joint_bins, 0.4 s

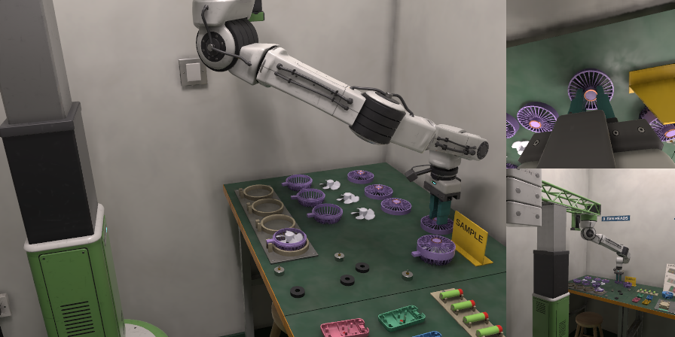R joints 44 67 -102 59 -105 69 -159, 876 -76 30, 0 0 -100, -1 -100 0, 24. Torso joints 530. Base. Camera 129 -1095 672, 20 90 -38, 97 -24 -4

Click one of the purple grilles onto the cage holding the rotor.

147 133 126 166 121 138 147 31 128 128 128 128
